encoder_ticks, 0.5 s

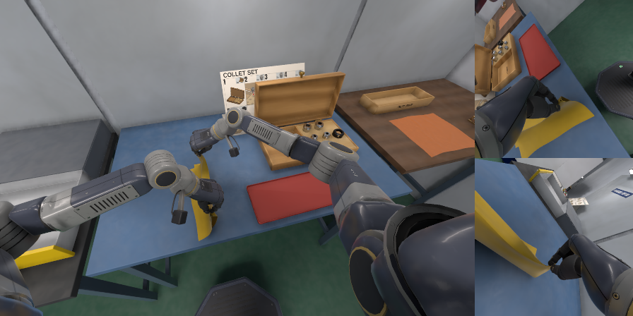R joints 20 66 -77 57 102 -51 -76, 613 12 98, 29 18 -94, -3 98 18, 0, tips 7 42 123, 17 49 125, 6 45 63, -10 43 56, -22 41 51. L joints 32 71 -94 105 78 -66 -17, 368 11 98, -1 18 -98, -3 98 18, 0, tips 15 -43 125, 17 -57 126, 6 -45 63, -10 -43 56, -22 -42 51. Torso joints 648. Base. Head -14 50. Camera 110 -18 645, 62 -15 -77, -24 -97 0
2276,2803,1172,2692,3205,1464,1179,0,7,42,123,17,49,125,6,45,63,-10,43,56,-22,41,51,2412,2852,978,3241,2931,1301,1858,0,15,-43,125,17,-57,126,6,-45,63,-10,-43,56,-22,-42,51,648,0,0,2048,1891,2614

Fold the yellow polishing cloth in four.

2343,2682,1257,2569,3313,1392,893,0,16,55,119,20,35,119,6,45,63,-10,43,56,-21,42,52,2164,2823,943,3055,2848,1305,1954,0,19,-74,111,22,-29,111,6,-45,63,-10,-43,56,-21,-42,51,647,0,0,2048,1892,2614
